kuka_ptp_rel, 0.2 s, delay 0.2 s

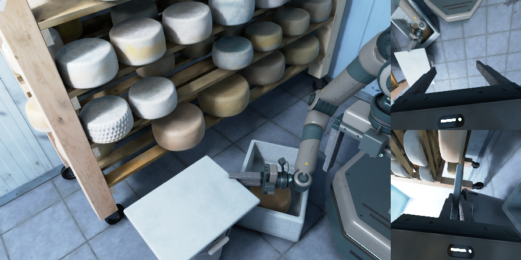R joints -12 31 -27 96 -74 -74 20, 483 -496 312, 71 -71 0, 0 0 -100, 20. L joints 109 7 -86 88 109 -96 83, 549 -68 754, 0 0 -100, 0 100 0, 128. Torso joints 311. Camera 1007 44 1271, -42 -60 -68, -78 62 -7

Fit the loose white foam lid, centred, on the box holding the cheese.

R: PTP_REL {A1 -5.45, A2 2.92, A3 -0.25, A4 2.30, A5 -2.38, A6 -0.99, A7 4.60}
R: GRIP(10.2)
